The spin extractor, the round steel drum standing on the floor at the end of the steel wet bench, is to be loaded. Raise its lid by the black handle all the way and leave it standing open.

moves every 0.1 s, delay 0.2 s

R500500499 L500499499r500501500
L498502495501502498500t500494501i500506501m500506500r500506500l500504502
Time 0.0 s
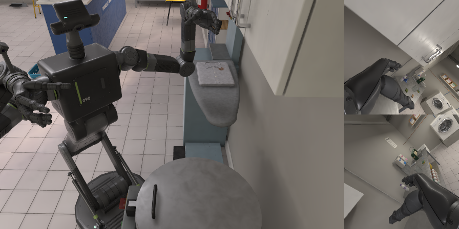C539 R424594379599503490490500400096t515488623i521606624m504606625r487607622l472604602e336645370 L527585494470505405405506530096t515512623i521394624m504394625r487393622l472396602e514663557

L496506489502504494500t500489501i500511501m500512500r500512500l500509504
L493512482502507490500t500488501i500512501m500512500r500512500
L491517476503509486500t500488500i500512500m500512500r500512500
L489519473503510485500t500488500i500511500m500512500r500512500l501505503
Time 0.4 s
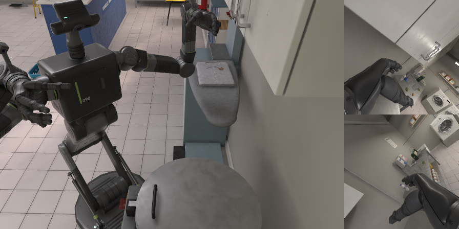C539 R424594379599503490490500400096t515488623i521606624m504606625r487607622l472604602e336645370 L525587492467508406407511534085t515504624i521404626m504403625r487402622l472402605e514664556

L487519472502510484500t500488500i500511500m500512500r500512500l501510503
L486520473502511483500t500495500i500501500m500501500r500505500l500510502
L486520474501511483500t501485499i500506500m500503500r500504500l500509501
L485520474501511483500t500497500i500503500m500504500
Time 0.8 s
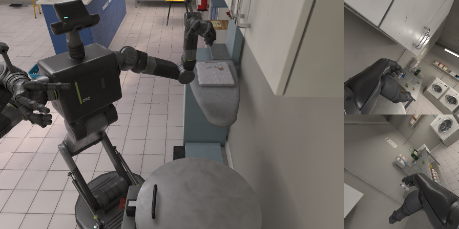C539 R424594378599503490490500400096t515488623i521606624m504606625r487607622l472604602e336645370 L520595481457520412417529547057t515489624i521417626m504417625r488417622l473412609e514670549

L484520474501511483500t500493499i500506499m500505499
L484520474501510484500t501483497i500512499m500508499r500501500
L484521475501510484500t500503500i500499500m500501500
L484522475501511483500t499508501i500496501
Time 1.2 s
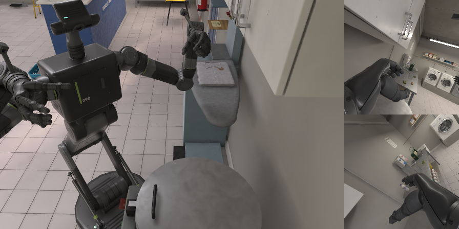C539 R424594378599503490490500400096t515488623i521606624m504606625r487607622l472604602e336645370 L514604471450533420434546560045t515481624i521422625m504421625r488420622l472418609e513676542

L484522475500511483500i500494500
R500499500 L484523475500511484500e496511479
L484524476501511484500e495510480
L485524477501510483500e496507483
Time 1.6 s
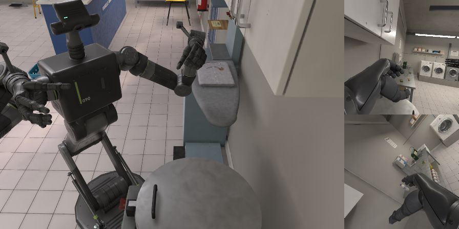C539 R424594378599503490490500400096t515488623i521606624m504606625r487607622l472604602e336645370 L507614461448546428457559569048t515485624i521421625m504421625r488420622l472418609e512681535

L484524477501510483500e496506485
L484526478501511484500
L485525479501511484500
L486526479501511483500
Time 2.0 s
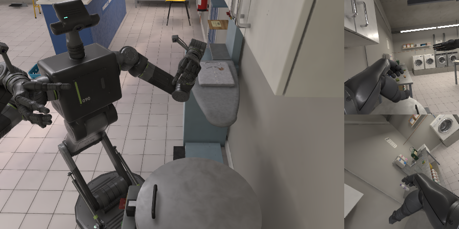C539 R424594378599503490490500400096t515488623i521606624m504606625r487607622l472604602e336645370 L501625451450559437482565574049t515485624i521421625m504421625r488420622l472418609e510684527

L486526479501510483500
L487526480501511483500
L487526481502511484500
L488526482502511484500
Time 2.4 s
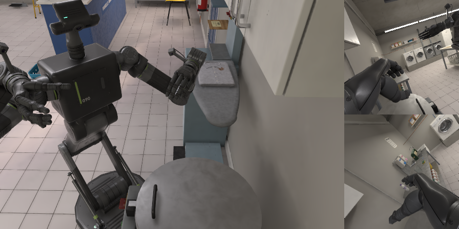C539 R424594378599503490490500400096t515488623i521606624m504606625r487607622l472604602e336644370 L495637443456571445509564576049t515485624i521421625m504421625r488420622l472418609e509686521

L489527483501511484500
L490526483501511484500
L489526483501511484500
L490526484501512484500
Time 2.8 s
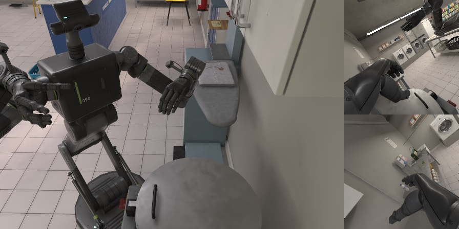C539 R424594378599503490490500400096t515488623i521606624m504606625r487607622l472604602e336644370 L491648435465581453536557574049t515485624i521421625m504421625r488420622l472418609e508686517

L490526484500512484500
L492525484500512484500
L492525484501512484500
L493525485501512484500
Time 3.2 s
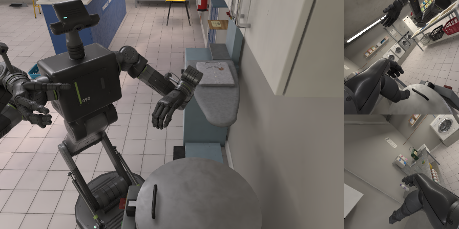C539 R424594378599503490490500400096t515488623i521606624m504606625r487607622l472604602e336644370 L487660428478589459560545566049t515485624i521421625m504421625r488420622l472418609e507686511

L492526485500512485500
L493526485499513485500
L493526485499513485500
L495525485500513485500
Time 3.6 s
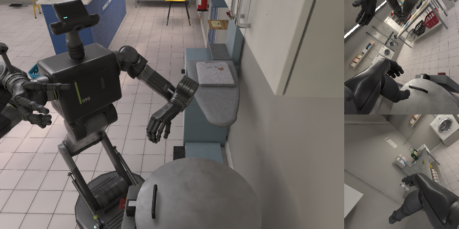C539 R424594378599503490490500400096t515488623i521606624m504606625r487607622l472604602e336644370 L485671421491593463579529554049t515485624i521421625m504421625r488420622l472418609e507685506

L495526485500513485500
L496526486499513486500
L496527487499514486500
L496527488499514486500
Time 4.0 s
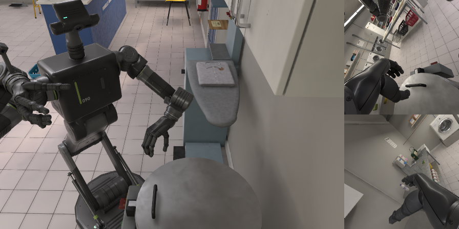C539 R424594378599503490490500400096t515488623i521606624m504606625r487607622l472604602e336644370 L483682415504593464592511538049t515485624i521421625m504421625r488420622l472418609e506684500

L497527488499514486500
L498525489499513487500
L499521492499511489500
L500516495499508492500
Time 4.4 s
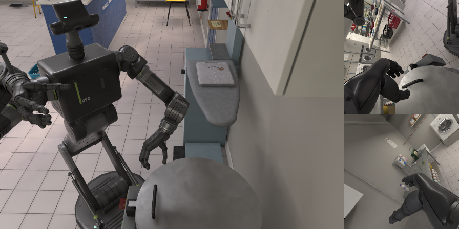C539 R424594378599503490490500400096t515488623i521606624m504606625r487607622l472604602e336644370 L482693409515591461598492519049t515485624i521421625m504421625r488420622l472418609e504684496

L500511497500506494500
L500506499500504497500
hold
hold
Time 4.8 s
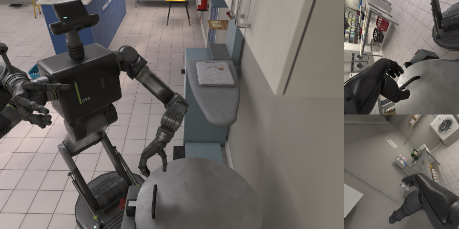C539 R424594378599503490490500400096t515488623i521606624m504606625r487607622l472604602e336644370 L482700406520589459598481508049t515485624i521421625m504421625r488420622l472418609e503683494

hold
hold
hold
L501498502
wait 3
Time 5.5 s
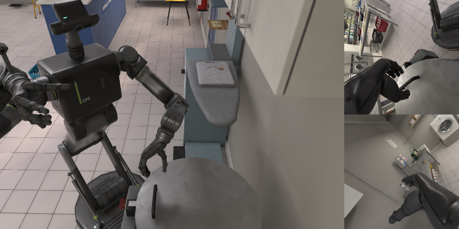C539 R424594378599503490490500400096t515488623i521606624m504606625r487607622l472604602e336644370 L482700406520589458598481507049t515485624i521421625m504421625r488420622l472418609e503683493

L498510496t500496500i500503500m500503500r500503500l500503500
L496521491t500494500i500505500m500505500r500505500l500505500
L496530487r500505500l500505500
L498530487t500495500i500504500m500505500r500505500l500505500
L500528488t500496500i500504500m500505500r500505500l500505500
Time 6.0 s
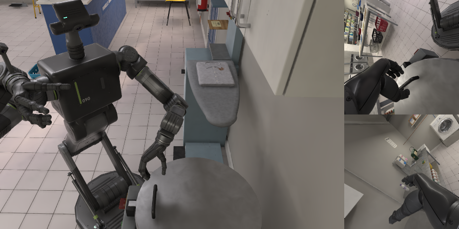C539 R424594378599503490490500400096t515488623i521606624m504606625r487607622l472604602e336645370 L481704405520589459598481507043t515482624i521423625m504424625r488422622l472421609e502685493

L501524492t500496500i500504500m500505500r500505500l500505500
L502517495t500496500i500504500m500505500r500505500l500505500
L502511497t500496500i500504500m500505500r500505500l500505500
L502506498t500496500i500504500m500505500r500505500l500505500
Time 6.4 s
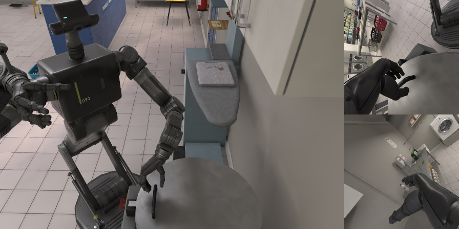C539 R424594378599503490490500400096t515488623i521606624m504606625r487607622l472604602e336644370 L481716399520589459598481507032t515477624i521429625m504430625r488429622l472427609e498688491

L501503499t500495500i500504500m500505500r500505500l500505500
Lt500495500i500504500m500505500r500505500l500505500
L500500501t500495500i500504500m500505500r500505500l500505500
Lt500495500i500504500m500505500r500501500l500505500
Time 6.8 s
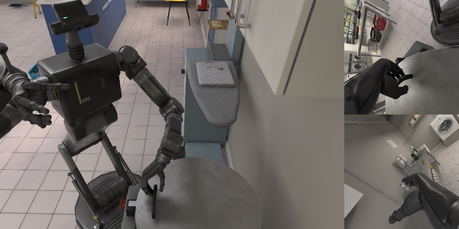C539 R424594378599503490490500400096t515488623i521606624m504606625r487607622l472604602e336644370 L482719398520589458598481507022t515472625i521434625m504436625r488435622l472433609e497688490

Lt500495500i500504500m500505500l500505500
Lt500495500i500504500m500505500r500499499l500505500
Lt500495500i500504500m500505500l500505500
Lt500495500i500505500m500500499l501505500
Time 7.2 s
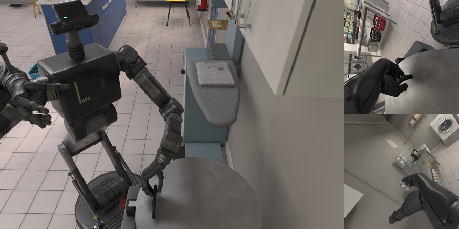C539 R424594378599503490490500400096t515488623i521606624m504606625r487607622l472604602e336644370 L482720398520589458598481507010t515466625i521439625m504443625r488437622l472440609e497688490

Lt500495500i500505500m500499500l501504500
Lt500495500i500505500
L500497502t500499500i500505500
L500493502499500501500t500492497i500503499m500503499l500501500
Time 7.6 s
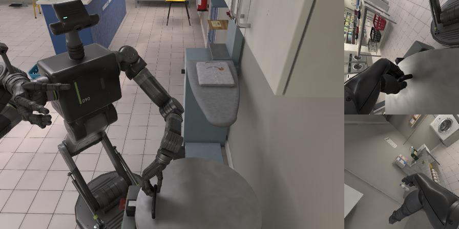C539 R424594378599503490490500400096t515488623i521606624m504606625r487607622l472604602e336644370 L482720398520589458598481507001t515460625i521444625m504444625r487436621l473446609e497688490

L501486502497499502500t502480492i499509496m500506497r500502500
L503477502495499504500t503474488i499512494m500508496r500503499
L505465502493498506500t503473487i499514493m501510494r500504499e504499504
L507456503491497508500t503472485i499514493m501512493r501506498
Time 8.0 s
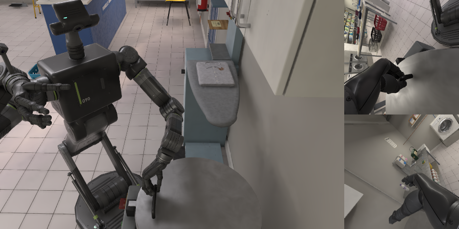C539 R424594378599503490490501400096t515488623i521606624m504606625r487607622l472604602e336644370 L482719398519589458598483508000t516458624i521446626m504442627r487435622l473447609e497689491

L510446504490496510500t504472485i499515493
L514441505489495511500i499514494
L518439505488494512500
L521441506488493513500i498512494m500513493
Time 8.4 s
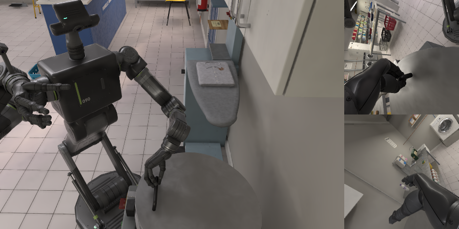C539 R424594378599503490490500400096t515488623i521606624m504606625r487607622l472604602e336644370 L485703398511585449599494512000t515456624i521448624m505442626r488434622l473448609e500688493

L525443506488491513500
L528444506488490513500
L531445506489489512500t506472486i498511495m499515492
L533447506489488512500
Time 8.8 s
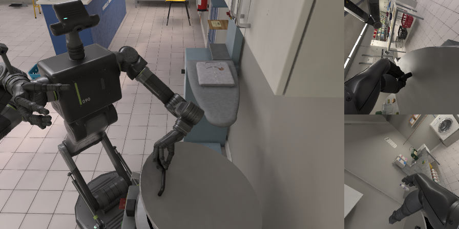C539 R424594377599503490490501400096t515488623i521606624m504606625r487607622l472604602e336644370 L493681398502577437597514520000t514456623i522449624m505441627r488434622l473448609e503684495

L537448506490487513500
L539450506490486513500t510472486i498509496m501515492
L542453506491485513500
L544455506492484513500
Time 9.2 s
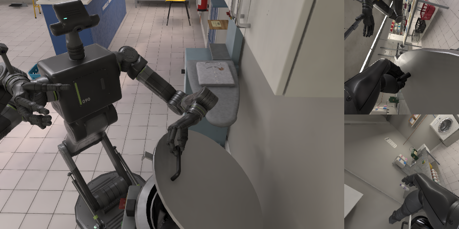C539 R424594378599503490490501400096t515488623i521606624m504606625r487607622l472604602e336644370 L505661398499568427589534530000t511456623i522450623m504439627r488433622l473448609e506680495

L547458506494483514500t512472486i498507497m499520490r500509497
L549459506494483514500
L552462506495483514500t513473487m498518491
L554465505497483515500
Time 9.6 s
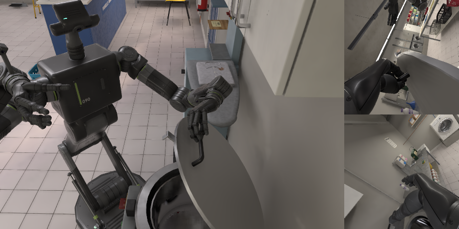C539 R424594378599503490490501400096t515488623i521606624m504606625r487607622l472604602e336644370 L522645398500561421574553541000t511456623i521451623m506437628r487431622l473448609e510674494

L555469505498483515500t513472487i500506498m500521489
L556472505499484516500
L555476505500486515500t513471486m501524487r502511496
L552480504501487514500
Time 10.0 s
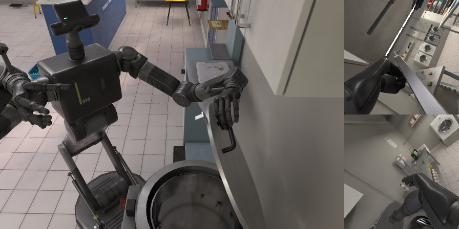C539 R424594378599503490490500400096t515488623i521606624m504606625r487607622l472604602e336644370 L542632398503558418554568550000t512457623i520450623m504436629r486430622l473448609e513665492

L544484505501489511500m500521490
L535488504502492509500t513470485m502513493r502511497
L527491505502494507500m501508496r502511496
L519493505501495505500
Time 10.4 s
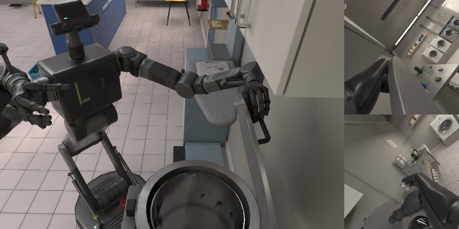C539 R424594378599503490490500400096t515488623i521606624m504606625r487607622l472604602e336644370 L562626398503558418533577555000t513458624i520450624m503446624r486429622l473448609e516650489

L512494505501496503500
hold
Lt513470485r501510497
hold
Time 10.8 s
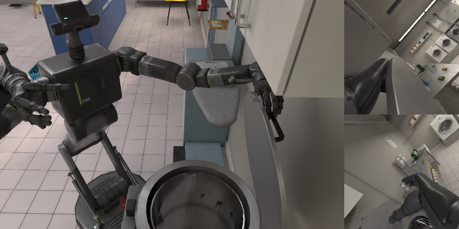C539 R424594378599503490490501400096t515488623i521606624m504606625r487607622l472604602e336644370 L569624398501558419525578557000t513458624i520450624m504447623r487428621l473448609e516639488

Lt513471486m500506497r501508498
L502498504t507486495i500503499m500503499r501505499
L502497505t500501500i500500499m500501500r500500501
L502496506i500499500m500499500r500499500l500499500
L502496507t500501500i500498500m500499499r500498500l500498500
L502494509t501501499i500497500m500498499r500497499l500497500
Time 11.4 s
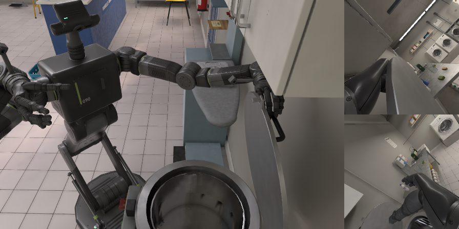C539 R424594378599503490490500400096t515488623i521606624m504606625r487607622l472604602e336644370 L569624398502559419524578557000t513459624i520450624m504447624r487428622l473448609e516639488

L501491513500497499500t500502499i500497500m500497499r500496500l500496500
L500488520500496499500t501509500i500489501m499491500r500492500l500489500
L499487527500496500500t502515499i500485500m499487500r500487500l500484500
L499486537499496500500t502516498i501482499m499482500r500489500l500488500
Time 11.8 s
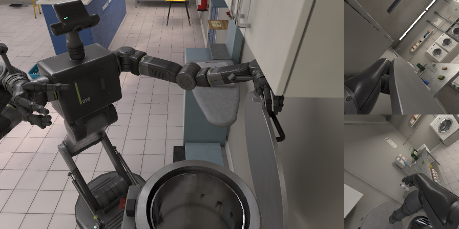C539 R424594378599503490490501400096t515488623i521606624m504606625r487607622l472604602e336644370 L569622400503559419523578558006t513465625i520445624m505443624r487425621l473444609e516641489

L498486546499496500500t501509500i501490500m500491501r501495500l500491500
L498486553499495500500t500502501i500497501r501500500l500494500
L497487555499493500500t500498501i500502501m501502501r500503500l500496500
L493491553498490501500r500504500
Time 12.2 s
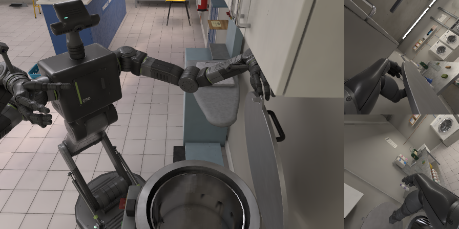C539 R424594378599503490490500400096t515488623i521606624m504606625r487607622l472604602e336645370 L569616414508558419520579558040t515481623i521426624m503426624r487412622l473429609e519651499

L486495550497486501500m500501500r500504500e499532548
L474501537497483501500r500504500e493537547
L460507521497482500500r500504500e488538539
L451512506496482500500r500505500e484538526
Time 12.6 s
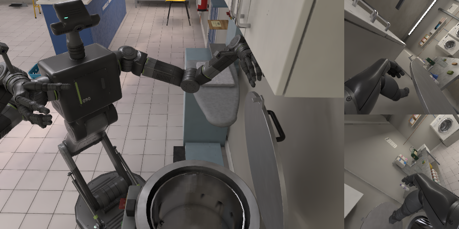C539 R425594378599504490490500400096t515488623i521606624m504606625r487607622l472604602e336645370 L567613435520556419511580558036t515479624i521428625m504428625r488416622l472425609e520662516

L449514498496482500500r500505500e482535512
L459517485496483500500r500505500e481532490
L473522469496484500500r500504500e480531468
L489523458497485500500r500504500e479527456
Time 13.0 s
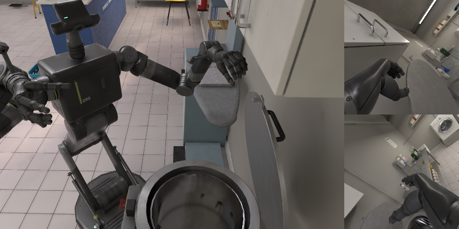C539 R424594378599503490490500400096t515488623i521606624m504606625r487607622l472604602e336645370 L550617441541552425496583555036t515479624i521428625m504428625r488422622l473425609e514678528

L501521455497487500500r500502500e478520453
L514513463498488500500
L525506474498490500500
L532498487498491499500
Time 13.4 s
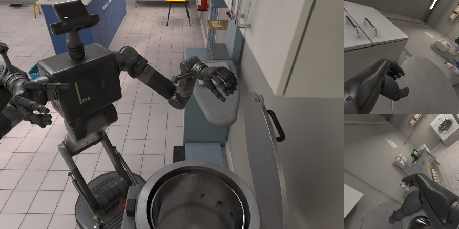C539 R424594378599503490490500400096t515488623i521606624m504606625r487607622l472604602e336644370 L544626426556548432485586549036t515479624i521428625m504428625r488427622l473425609e506689512

L535495495498491499500
L536493499498490500500
L539493500498490500500
L540493500498490500500
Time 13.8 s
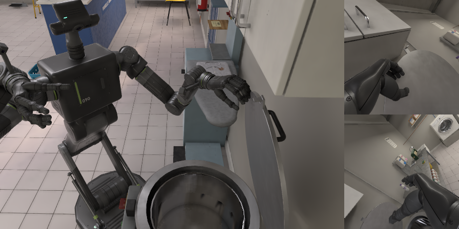C539 R424594378599503490490500400096t515488623i521606624m504606625r487607622l472604602e336644370 L556626419564546439479587544036t515479624i521428625m504428625r488428621l473425609e504688503

L540493500498491500500
L535493501498492500500r499497501
L528494501498493500500r498497501
L520495501498495500500r498496501
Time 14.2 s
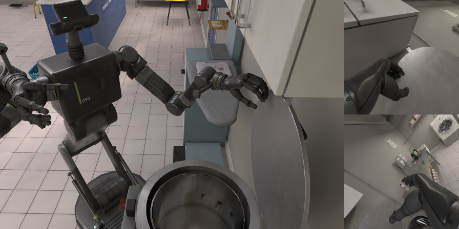C539 R424594378599503490490500400096t515488623i521606624m504606625r487607622l472604602e336644370 L571624418572545447473588539036t515479624i521428625m504428625r488429621l473425609e505683497

L514496501499496500500
L508497501
Lr500496501
L501499502
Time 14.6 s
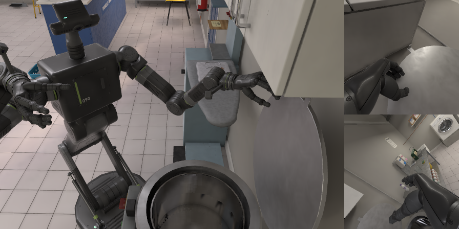C539 R424594378599503490490500400096t515488623i521606624m504606625r487607622l472604602e336645370 L581622418576544452470589535036t515479624i521428625m504428625r487428621l473425609e505680493

hold
Li500499500m500499500r500496500
L495502503t500506500i500494500m500494500r500490500l500494500
L486505506499499500500t500512500i500488500m500488500r500484500l500490500
L472510510499498500500t500515500i500486500m500486500r500484499l501488500
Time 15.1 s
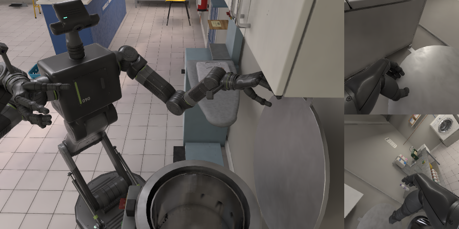C539 R424594378599503490490500400096t515488623i521606624m504606625r487607622l472604602e336645370 L581622418576544453470589534036t515479624i521428625m504428625r487427622l473425609e505679492

L459513513500497500500r500492500l501493500
L453515516500497500500r500499500
L451516517499497500500l499498499e481528514
L456516515e484523516
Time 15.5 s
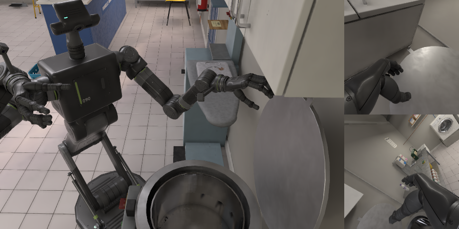C539 R425594378599504490490500400096t515488623i521606624m504606625r487607622l472604602e336645370 L572626421578543454470589533065t515493625i521413626m504413625r487409621l473412609e500687493

L464513513500498501500e487518513
L474510509e492511510
L482507506500499500500e498506510
L490503504500499500500e501503508
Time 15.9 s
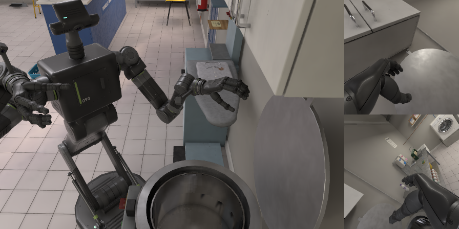C539 R424594378599503490490500400096t515488623i521606624m504606625r487607622l472604602e336644370 L554632427579543456469590531068t515495624i521412625m504412625r487411622l473413610e492697498

L496501502
hold
hold
hold
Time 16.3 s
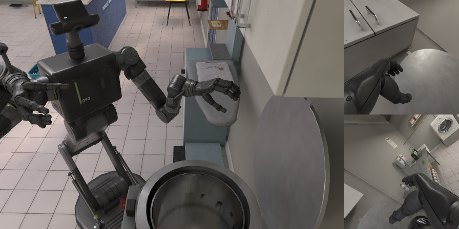C539 R424594378599503490490500400096t515488623i521606624m504606625r487607622l472604602e336645370 L548634429580543457468590530068t515495624i521412625m504412625r487411622l473413610e492699501

hold
hold
hold
hold
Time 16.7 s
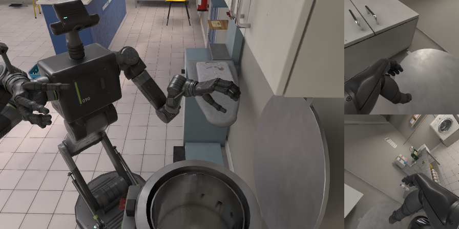C539 R424594378599503490490500400096t515488623i521606624m504606625r487607622l472604602e336645370 L548634428579543457468590531068t515495624i521412625m504412625r487411622l473413610e492699501

hold
hold
hold
hold
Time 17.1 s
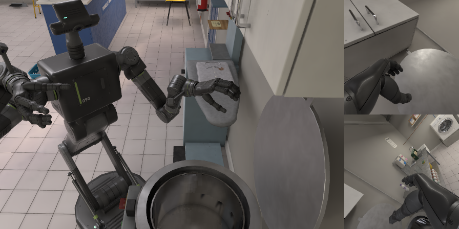C539 R424594378599503490490500400096t515488623i521606624m504606625r487607622l472604602e336645370 L548634428579543457468590531068t515495624i521412625m504412625r487411622l473413610e492699501

done
